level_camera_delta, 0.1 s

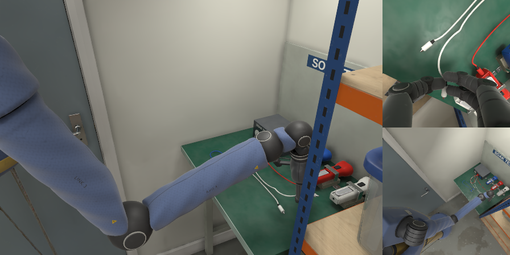R 351 679 704, 26 96 11, 45 -22 87, 0, tips 0 -12 159, 15 3 160, -15 11 160. Base. Camera 748, -2 50 87, 100 5 0

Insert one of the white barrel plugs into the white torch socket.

R511500493489468502500t500520485i500484489m500482490 B500500500
